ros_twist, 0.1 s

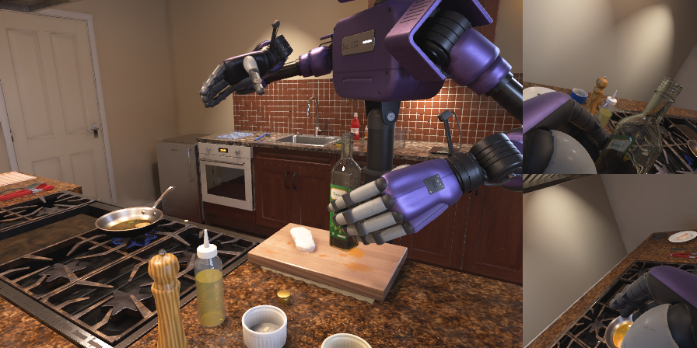R 623 41 468, 26 77 -58, 94 -35 -3, 168, tips 26 -19 216, 37 182 218, 7 183 219, -22 184 213, -49 181 180. L 421 559 200, 51 -70 -50, -82 -58 -1, 55, tips 26 -42 218, 37 -122 220, 7 -123 220, -22 -118 213, -48 -119 191. Camera 794 1336 504, -20 -95 -25, -98 21 -3

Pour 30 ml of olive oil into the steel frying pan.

right_twist: {linear: {x: 0.000, y: 0.000, z: 0.000}, angular: {x: 0.00, y: 0.00, z: 0.00}}
right_gripper: {position: 0.168}
right_thumb: {thumb_x: 0.000, thumb_y: 0.000, thumb_z: 0.000}
right_index: {index_x: 0.000, index_y: 0.000, index_z: 0.000}
right_middle: {middle_x: 0.000, middle_y: 0.000, middle_z: 0.000}
right_ring: {ring_x: 0.000, ring_y: 0.000, ring_z: 0.000}
right_little: {little_x: 0.000, little_y: 0.000, little_z: 0.000}
left_twist: {linear: {x: 0.201, y: -0.115, z: -0.003}, angular: {x: 0.29, y: 0.14, z: 0.01}}
left_gripper: {position: 0.040}
left_thumb: {thumb_x: 0.000, thumb_y: 0.000, thumb_z: 0.000}
left_index: {index_x: 0.000, index_y: 0.000, index_z: 0.000}
left_middle: {middle_x: 0.000, middle_y: 0.000, middle_z: 0.000}
left_ring: {ring_x: 0.000, ring_y: 0.000, ring_z: 0.000}
left_little: {little_x: 0.000, little_y: 0.000, little_z: 0.000}
